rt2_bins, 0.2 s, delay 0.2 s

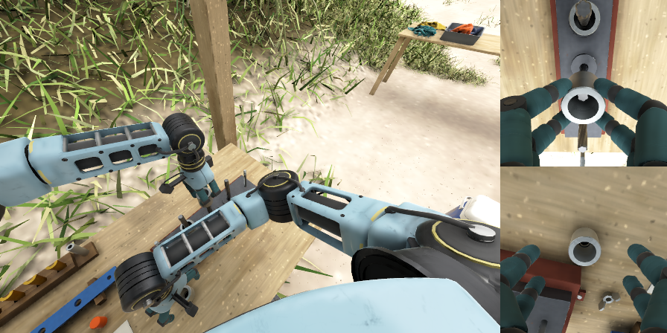R 242 130 89, 1 0 -100, -65 76 -1, 85, tips 19 -50 131, 19 51 132, -19 51 131, -19 -50 131. L 433 -2 215, -2 2 -100, 90 43 -1, 19, tips 19 17 130, 19 -19 130, -19 -19 130, -19 18 130. Base. Camera 125 -27 676, 59 -23 -77, -36 -93 0

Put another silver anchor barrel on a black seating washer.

0 128 128 128 128 128 128 60 128 128 128 128 128 128 128 128 128 128 128 128 128 129 107 128 128 128 245 128 128 128 128 128 128 128 128 128 128 128 128 128 128 128
